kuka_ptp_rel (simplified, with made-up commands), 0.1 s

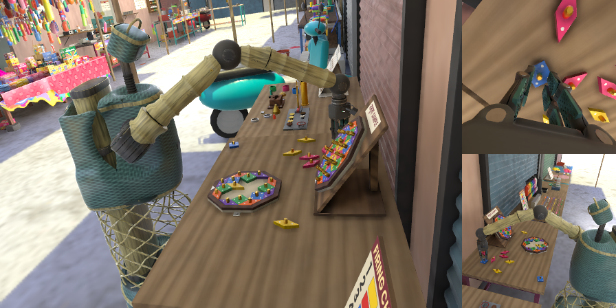R joints 127 -13 2 64 8 -62 72, 932 -38 55, -1 1 -100, -90 -43 0, 26. Torso joints 460. Base. Camera 621 -1534 707, -11 91 -41, 99 5 -15

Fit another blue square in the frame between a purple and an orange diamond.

PTP_REL {A1 -0.12, A2 0.01, A3 0.04, A4 0.45, A5 0.00, A6 0.70, A7 -0.21}
